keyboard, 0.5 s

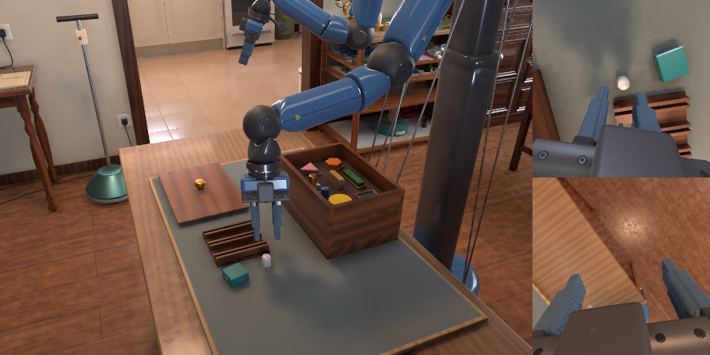R -77 414 1538, -33 94 3, 9 0 100, 94. L -11 574 777, 2 96 -27, -100 1 -6, 31. Base. Camera 1436, -1 50 87, 100 2 0

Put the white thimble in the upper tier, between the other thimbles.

L> a3 f9 s4 e1
